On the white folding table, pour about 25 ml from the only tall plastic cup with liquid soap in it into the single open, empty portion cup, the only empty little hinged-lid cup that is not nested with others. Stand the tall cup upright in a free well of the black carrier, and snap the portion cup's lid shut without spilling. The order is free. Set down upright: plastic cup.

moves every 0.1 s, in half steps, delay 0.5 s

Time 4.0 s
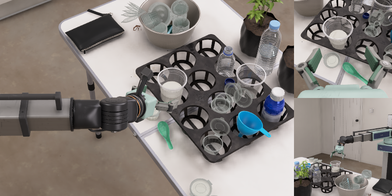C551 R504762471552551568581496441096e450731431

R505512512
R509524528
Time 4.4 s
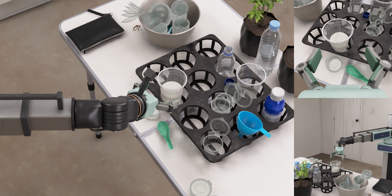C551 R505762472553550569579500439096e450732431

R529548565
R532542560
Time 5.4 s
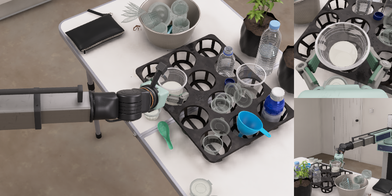C551 R514775490553550569579500439096e459742446

hold
hold
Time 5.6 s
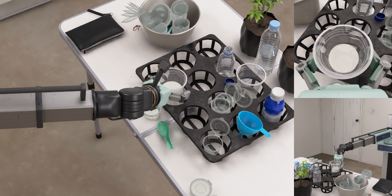C551 R515775491553550569579500439096e460743447

hold
hold
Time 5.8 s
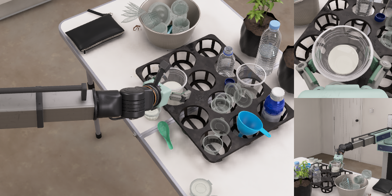C551 R515775491553550569579500439096e460743447

hold
hold
hold
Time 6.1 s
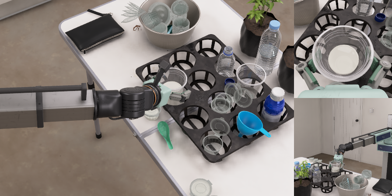C551 R515775491553550569579500439089e460743448

R500490500
R500476500
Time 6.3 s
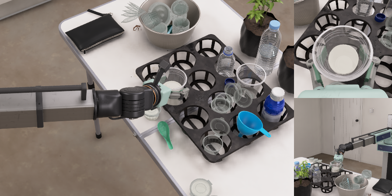C551 R515775491553550569579500439073e460743448

R501450498
R504430493
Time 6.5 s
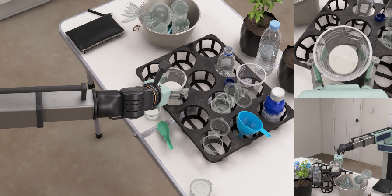C551 R515775491553550569579500439073e460743448

R508424482502500504500
R514432469507500508500
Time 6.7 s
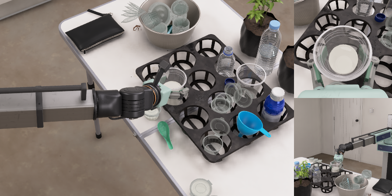C551 R515775491553550569579500439072e460743448

R519454455513500517500
R524476447519500523500
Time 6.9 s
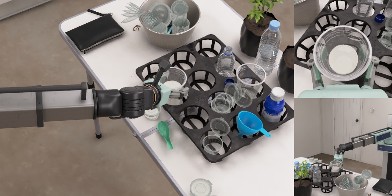C551 R515773491553550569579500439072e460740448

R527494442522500529500
R526502439525500533500
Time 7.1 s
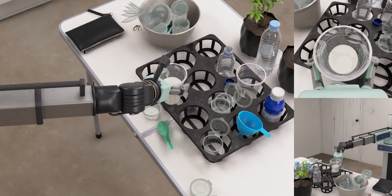C551 R515767490553550569579500439072e461734447

R526504439525500533500
R526504439525500533500
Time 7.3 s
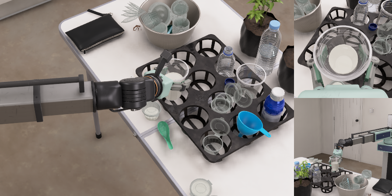C551 R516761487551550570579504439072e463730443

R526504439525500533500
R527506437525500533500
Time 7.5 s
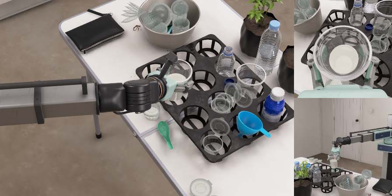C551 R518759483548550573579513439072e467730437

R526504439525500533500
R527504442523500532500
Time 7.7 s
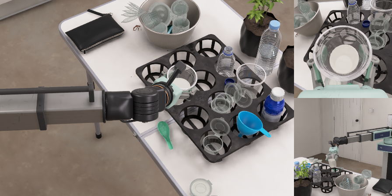C551 R520760478543548576577525441072e472731431

R523502448521500528500
R520504458518500524500
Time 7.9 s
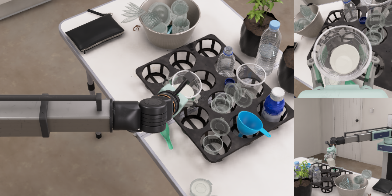C551 R523760472538546580574537443072e477732425

R514502469513500517500
R508502479509500512500
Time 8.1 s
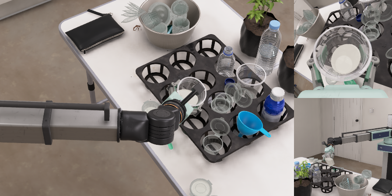C551 R525761467534544583569548446072e482734418

hold
hold
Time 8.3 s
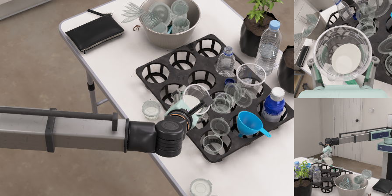C551 R527761462530541586564558450072e486736413

hold
hold
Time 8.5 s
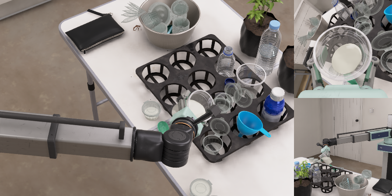C551 R529761458527538588560565453072e489737409

hold
hold
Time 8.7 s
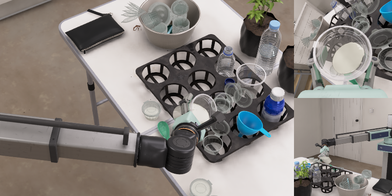C551 R529761457526537589558568455072e490738408

hold
R502500497504500505500
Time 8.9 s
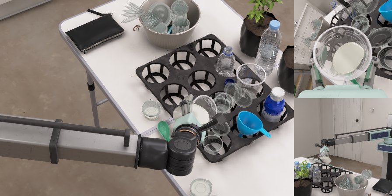C551 R529761456526536589558569455072e490738408

R504502493507500508500
R504504493512500516500
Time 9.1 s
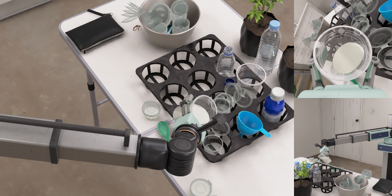C551 R529761456526536589558569455072e490738408

R502506497514500520500
R501506498516500521500
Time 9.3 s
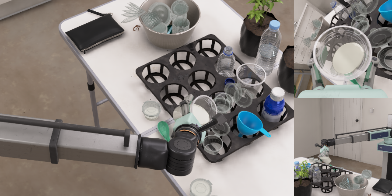C551 R529761456526537589558569455072e490738408

R501506498515500518500
R501504498513498514500
